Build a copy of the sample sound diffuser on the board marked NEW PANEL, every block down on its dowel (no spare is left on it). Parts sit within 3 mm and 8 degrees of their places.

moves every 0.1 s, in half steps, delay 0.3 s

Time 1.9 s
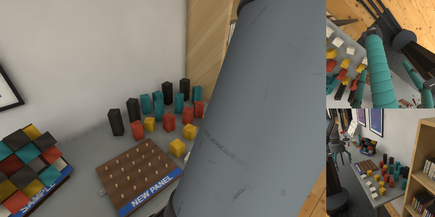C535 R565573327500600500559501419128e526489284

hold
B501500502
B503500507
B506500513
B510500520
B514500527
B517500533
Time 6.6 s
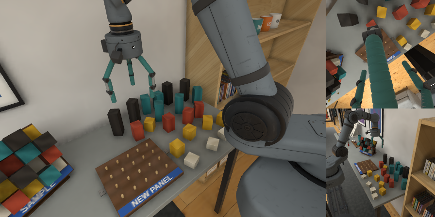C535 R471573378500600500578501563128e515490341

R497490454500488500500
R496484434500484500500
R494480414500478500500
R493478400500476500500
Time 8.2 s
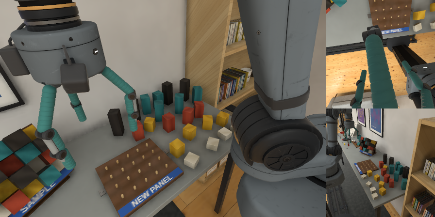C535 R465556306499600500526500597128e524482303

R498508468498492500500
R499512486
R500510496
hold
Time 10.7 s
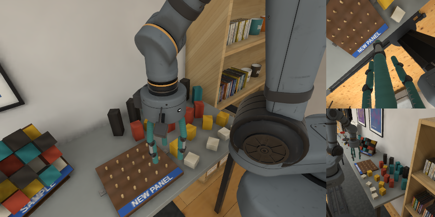C535 R501596334499600499583502556063e535480311

R552560563502534498500e476524566
R548562559504530498500e483530569
R539558543504524498500e488538561
R526552528502516500500e495538546
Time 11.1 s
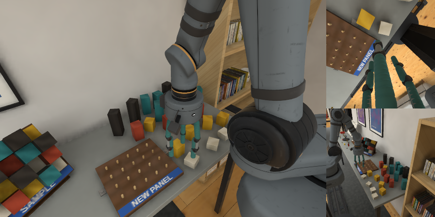C535 R513609347499600498595502531063e529484324

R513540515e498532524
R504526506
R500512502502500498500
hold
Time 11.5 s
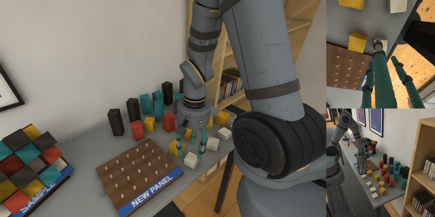C535 R520620354499600498598501519063e528492336

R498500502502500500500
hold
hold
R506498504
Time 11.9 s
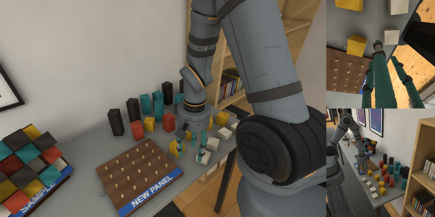C535 R520622355500600499598501519063e527493336

R517496507500496500500
R533490512500494500500e526496494
R545488515500494500500e532496492
R545494515500494500500
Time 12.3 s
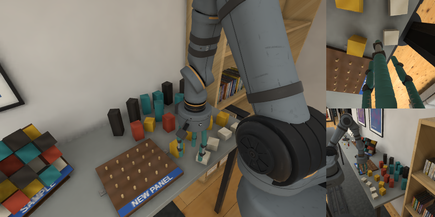C535 R521622355499600500598501520063e529492337

R535502514502494498500e522506500
R521510509e512514497
R510512501500498498500e504514504
R504508500e500510504
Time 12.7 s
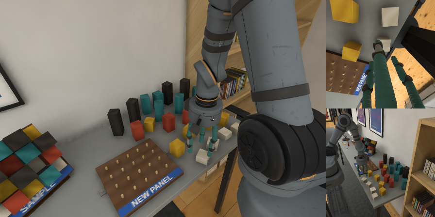C535 R530620358499600500597501524063e535492336

hold
hold
hold
R500518500
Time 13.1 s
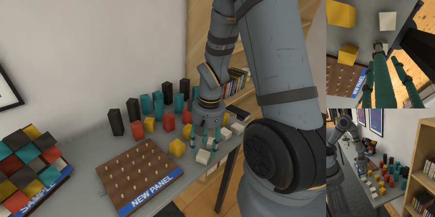C535 R531622359500600500597500525063e536494336

R500534500
R500538500
R500532500
R500526500
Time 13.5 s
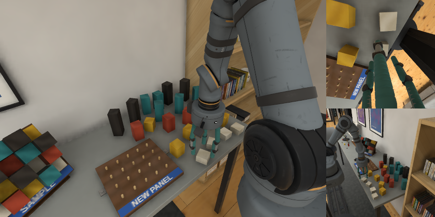C535 R531626358500600500597500525063e535497339

R500520500
R500512500
hold
hold
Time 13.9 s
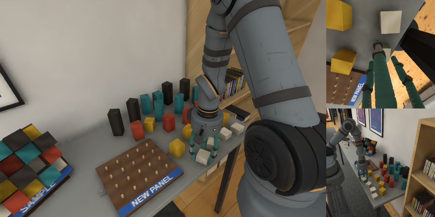C535 R531632359500600500597500525063e534501344

R500500500500500500469
R500500500
hold
hold
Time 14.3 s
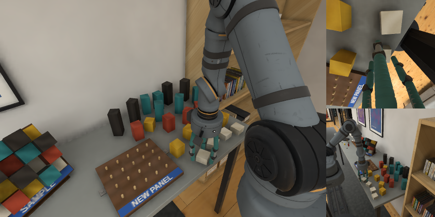C535 R531632359500600500597500525063e534502344

hold
hold
hold
hold
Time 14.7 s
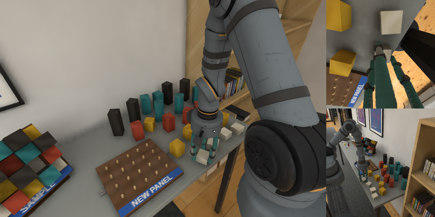C535 R531632359500600500597500525052e534502344

hold
hold
R500490500
R496480498
